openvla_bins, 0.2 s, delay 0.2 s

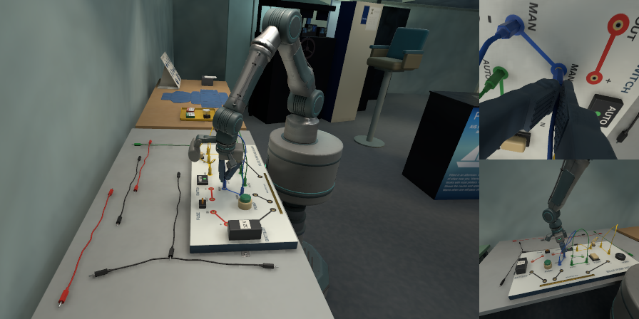R -58 66 1108, -9 75 65, -100 -4 -8, 2. Base. Camera 629, 7 -90 -44

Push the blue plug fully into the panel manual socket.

128 131 130 128 128 128 0 128 128 128
